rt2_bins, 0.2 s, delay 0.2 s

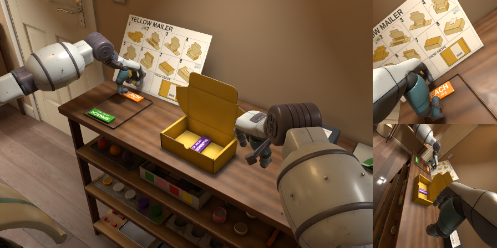R 722 -249 1032, 34 -1 -94, 44 88 15, 62, tips 21 17 154, 30 99 155, 6 99 155. L 934 402 883, -1 1 -100, -100 4 1, 29, tips 24 -24 133, 25 -93 135, 8 -54 92. Base. Camera 56 -507 1624, 66 47 -59, 59 -81 1

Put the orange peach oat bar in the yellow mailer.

0 128 128 128 128 128 128 122 128 128 128 128 128 128 128 128 128 128 128 121 128 128 128 192 128 128 128 128 128 128 128 128 128 128 128 128
